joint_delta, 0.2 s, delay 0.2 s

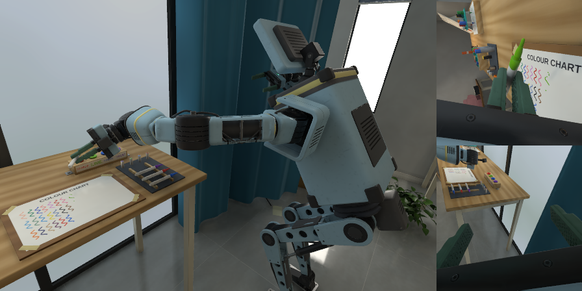R joints 87 34 -14 139 -102 75 -5, 435 -93 300, 46 86 -24, 86 -36 36, 110. L joints 132 70 -109 73 -151 80 -6, 554 762 107, 13 90 -41, -29 -37 -89, 9. Torso joints 288. Base. Camera -231 972 472, 60 -70 -40, -74 -67 6

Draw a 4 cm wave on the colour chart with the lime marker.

R504500500499501501502500 L547532423453545443119491 T498 B500500500
